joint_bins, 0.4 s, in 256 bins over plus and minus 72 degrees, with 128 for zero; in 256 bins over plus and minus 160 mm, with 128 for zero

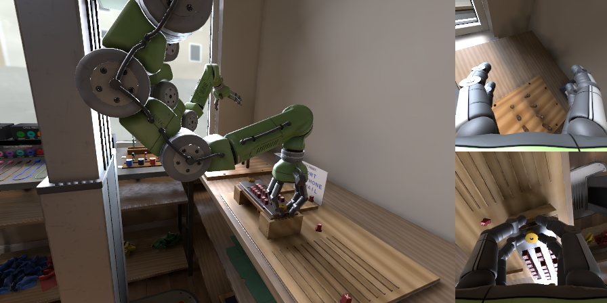R joints -5 -34 64 79 128 137 -29, 402 -170 104, 1 0 -100, -95 30 -1, 14, tips 19 -15 146, 18 15 146, -18 19 148, -18 -18 147. L joints 42 2 39 100 146 108 -106, 498 572 352, 59 52 -62, 78 -57 26, 126, tips 18 74 147, 18 -74 147, -18 -74 147, -18 74 147. Torso joints 759. Base. Camera 26 -619 425, 36 89 -27, 93 -36 5

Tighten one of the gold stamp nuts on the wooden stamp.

125 134 112 144 121 138 209 28 128 128 128 128 128 128 128 126 127 128 130 128 128 128 128 128 128 128 128 255 128 128 128 128 128 128 128 128 128 128 128 128 128 128 128 128
